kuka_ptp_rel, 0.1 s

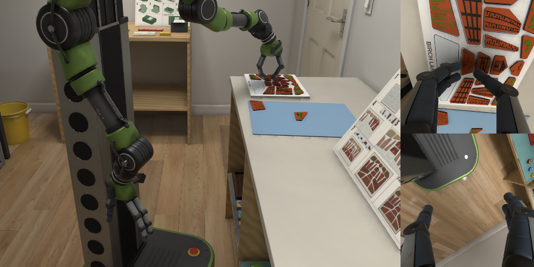R joints 2 -26 58 8 -63 13, 57 -218 651, 12 -9 -99, 94 -32 14, 126, tips 0 -75 146, 12 74 147, -12 74 147. L joints 61 6 77 34 -57 122, 346 601 872, 1 0 -100, 97 26 1, 22, tips 0 20 145, 12 -19 147, -12 -19 147. Torso joints 804. Base. Camera 477 -991 1347, -24 87 -43, 96 27 1

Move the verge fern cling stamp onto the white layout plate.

R: PTP_REL {A1 0.07, A2 0.00, A3 0.00, A4 -0.04, A5 -0.01, A6 -0.04}
L: PTP_REL {A1 -3.05, A2 -2.03, A3 2.58, A4 -1.26, A5 0.83, A6 2.77}
L: GRIP(20.8)
